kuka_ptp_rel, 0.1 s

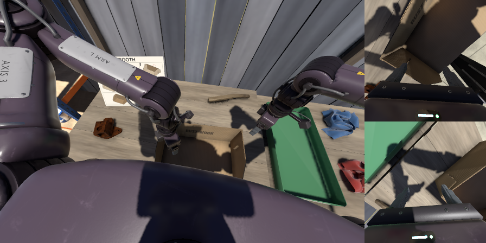R joints 111 59 -119 113 -76 5 87, 439 -279 189, 1 -1 -100, -82 57 -1, 84. L joints 109 30 -113 136 -71 3 141, 293 99 181, -1 3 -100, -79 -61 -1, 96. Torso joints 826. Base. Camera 123 10 679, 49 10 -87, 19 -98 0

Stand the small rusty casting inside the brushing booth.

R: PTP_REL {A1 -0.14, A2 -0.73, A3 0.08, A4 -0.72, A5 -0.30, A6 0.18, A7 0.67}
L: PTP_REL {A1 0.85, A2 5.92, A3 -1.38, A4 1.91, A5 -1.23, A6 -0.47, A7 0.10}
